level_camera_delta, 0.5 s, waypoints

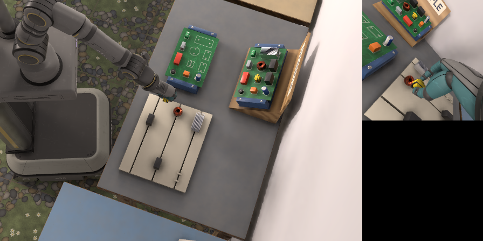R 19 1592 666, 0 100 0, 94 0 -33, 7, tips 13 26 104, 13 54 105, 5 37 53. Base. Camera 1687, 4 94 34, 100 -4 0

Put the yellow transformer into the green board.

R576507639500500499493t500508498i501492498m500500501 B500500500
